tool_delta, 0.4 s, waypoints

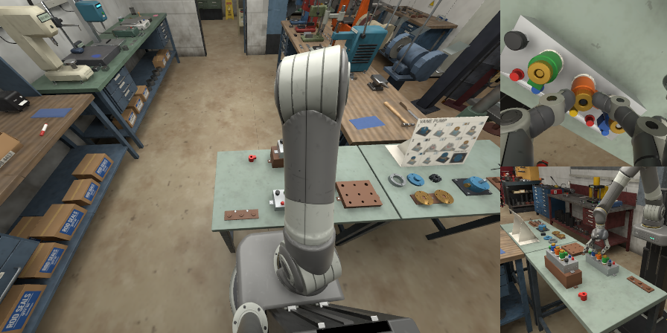R 258 741 420, 0 100 0, 79 0 61, 19, tips 0 -22 175, 30 101 173, 0 20 177, -30 101 173. Base. Camera 868, 0 81 59, 100 0 0

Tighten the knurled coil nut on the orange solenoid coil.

R497499500500499543486t500520491i500495503m500469484r500495502 B500500500
